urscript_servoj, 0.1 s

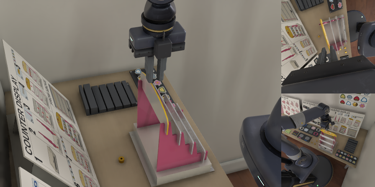R joints 10 13 91 0 76 72, 425 -67 276, 0 0 -100, -99 -13 0, 14. Torso joints 495. Base. Camera 591 583 788, -15 -75 -65, -98 18 3
servoj([0.1818, 0.2247, 1.5847, -0.0034, 1.3331, 1.2578])
rq_move(222)
set_torso([0.495])
set_base([0.000, 0.000, 0.0000])

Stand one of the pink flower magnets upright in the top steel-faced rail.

servoj([0.1826, 0.2233, 1.5863, -0.0032, 1.3326, 1.2569])
set_base([-0.011, -0.006, 0.0000])
